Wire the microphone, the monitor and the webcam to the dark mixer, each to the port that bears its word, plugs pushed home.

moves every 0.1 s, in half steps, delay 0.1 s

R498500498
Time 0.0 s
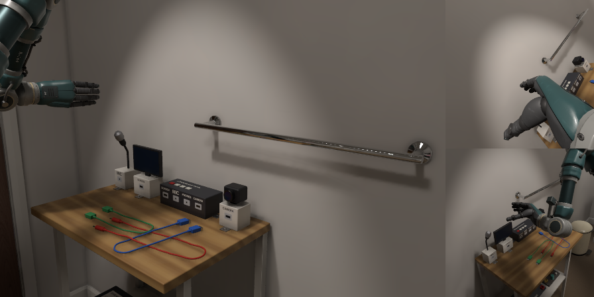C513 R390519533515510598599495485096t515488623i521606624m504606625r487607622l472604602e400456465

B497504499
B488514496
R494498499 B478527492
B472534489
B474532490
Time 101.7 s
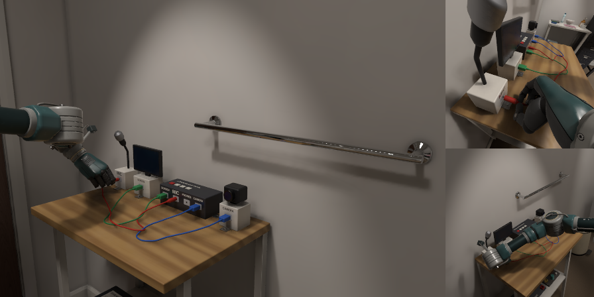C513 R402605559531588535576500435000t518538605i519552607m506544571r490540563l479540557e396540486

R498498500t503519488i504481486m500500497l501500498
Rt502515492i503485490m500500497r500500497l500500498
Rt502512494i503487492m500500497l500500498
Rt502514492i503485490m500500497r500501497l500500498
Rt503517489i504483487m500500497r500501497l500501498
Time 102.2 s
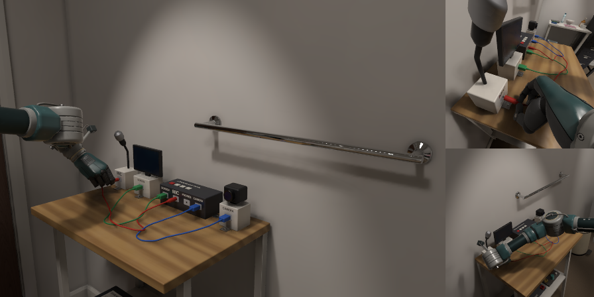C513 R402605559531588535576500435000t517538606i519552608m507544567r490540560l479540554e396540486

Rt503520487i505481485m500500497l500501498
R503498506500504500500t503522485i505479483m500501498r500501498
R508498511500506500500t504524483i506477481l500501499
R513498514500508500500t504525482i506476480m500501499r500501499
R518498519500510498500r499502499
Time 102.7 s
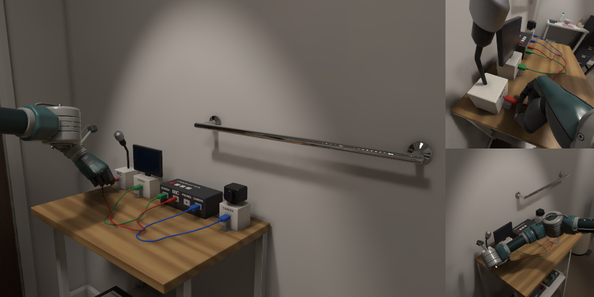C513 R402605559531589534574500433000t516538606i519552608m507545563r490541556l478541551e394540487

R520496521502510498500
R518498519502508500500
R517498517502506500500
hold
hold
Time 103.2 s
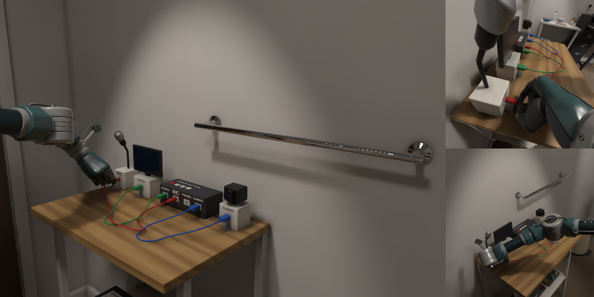C513 R404605561534589532569500428000t515539605i519553608m507545563r490543556l478541551e390541489

R508498509t506523484i506476480
R500498502500500500500t505514491i504485488m500499503r500499502l500500501
R500498502498500500500t502496500i500506498m500499506r500499504l501497503
R500496502t500481502i497522500m500499510r501497507l501498507
R495480495t500478503i497525500r500498508
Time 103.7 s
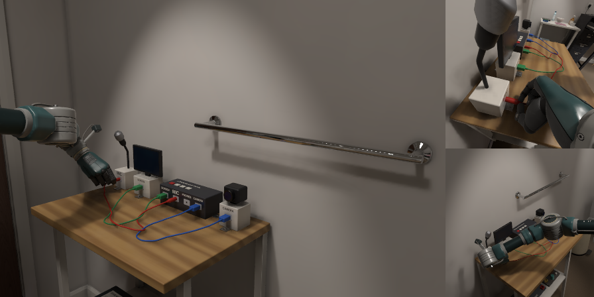C513 R404605561534589532569500427000t515538605i519556607m507544567r490542559l478540553e391541489

R485462483502500500500t500480501i497520500m499500506l500500504
R472444469t500492500i499507500r500500502l500500502
R462438458t501498499m500500501r500500501e533458490
R457432453i500498500e524432498
R456426451498500498500e518408499
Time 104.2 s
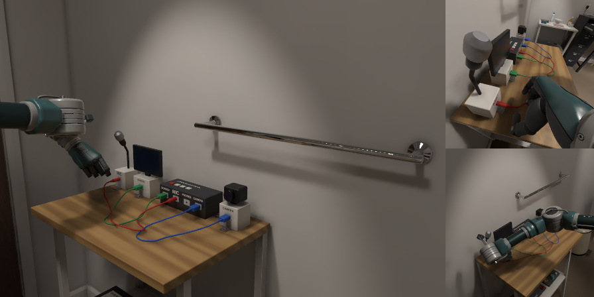C513 R398593555534588533569501428029t516517607i516578608m506544574r490540565l478539559e397535487

R456422451
R458424451e499398496
R463428456e491392496
R466436461e485402495
R472456471e483432495
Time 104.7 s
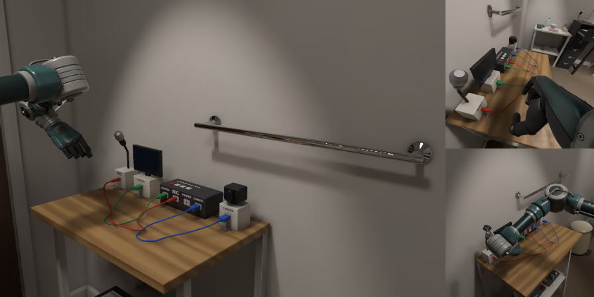C513 R388574543534588532569500428029t516517607i516577607m506544574r490540566l478539559e399510485

R480466479e485448495
R488482488e491470496
R495492495500500500500
hold
hold
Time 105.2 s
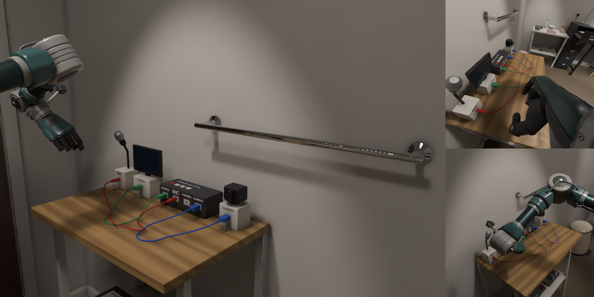C513 R385568539534588532569500428029t516517607i516577607m506544574r490540566l478539559e397498484

hold
hold
hold
hold
hold
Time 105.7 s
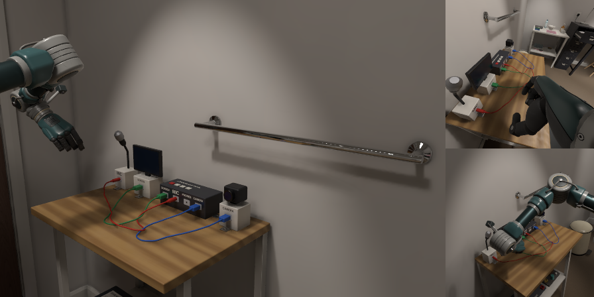C513 R385568539534588532569500428029t516517607i516577607m506544574r490540566l478539559e397498484

hold
hold
hold
hold
hold
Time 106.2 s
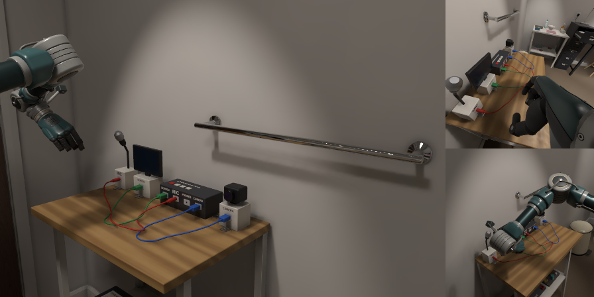C513 R385568539534588532569500428029t516517607i516577607m506544574r490540566l478539559e397498484

done
